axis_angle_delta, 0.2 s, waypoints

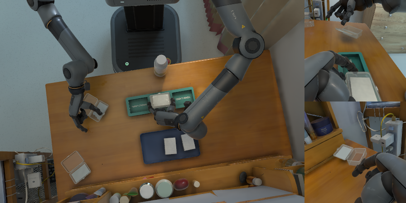R 534 -237 75, 51 55 -66, 67 -73 -9, 48, tips 17 2 124, 28 90 125, 6 44 75, -13 40 66. L 476 51 41, -67 -7 -74, -20 97 10, 55, tips 17 2 123, 28 -94 125, 6 -45 63, -14 -42 56. Base. Camera 688 4 1449, -16 1 -99, 5 100 0

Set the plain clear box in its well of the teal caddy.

right position: 0.0 0.0 -0.1; rotation: 0.81 0.43 -0.40 0.3; gripper: 4.9; thumb: -0.1 0.0 0.0; index: 0.0 0.0 0.0; middle: 0.0 0.0 0.0; ring: 0.0 0.0 0.0
left position: 0.3 0.3 -0.9; rotation: -0.58 0.81 0.00 3.2; gripper: 4.0; thumb: 0.2 -1.3 0.1; index: -0.1 1.3 0.1; middle: 0.0 0.0 0.0; ring: 0.0 0.0 0.0
base: 0.0 0.0 0.0
